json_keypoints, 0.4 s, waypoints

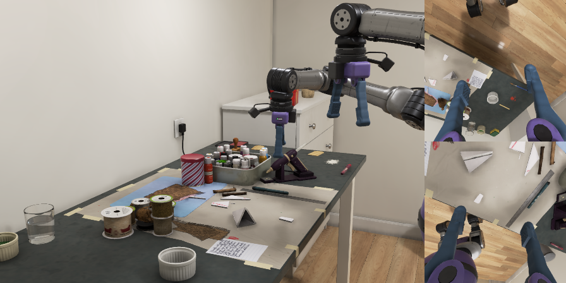R 424 -429 220, -4 -12 -99, -49 -86 12, 100. L 441 -56 374, 0 0 -100, 0 100 0, 100. Camera 1039 824 550, -30 -93 -22, -95 31 -2
{"right": {"points": [428.5, -415.1, 338.8, 453.9, -377.4, 212.6, 394.6, -480.7, 226.8]}, "left": {"points": [441.5, -56.4, 494.5, 441.4, 3.6, 374.5, 441.4, -116.4, 374.5]}}

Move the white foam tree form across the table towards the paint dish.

{"right": {"points": [457.2, -402.3, 318.4, 486.2, -376.3, 191.0, 413.2, -464.6, 209.1]}, "left": {"points": [470.2, -45.6, 461.4, 449.3, -6.0, 336.8, 465.7, -116.1, 349.4]}}
